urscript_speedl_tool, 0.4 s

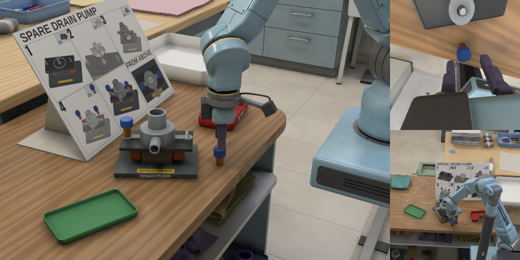R 56 483 885, -1 100 0, -4 0 100, 40. Camera 547, 0 46 89, 100 -1 0

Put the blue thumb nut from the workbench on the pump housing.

speedl(in_tool([-0.001, 0.010, 0.053, 0.00, 0.00, 0.00]), a=5)
rq_move(113)
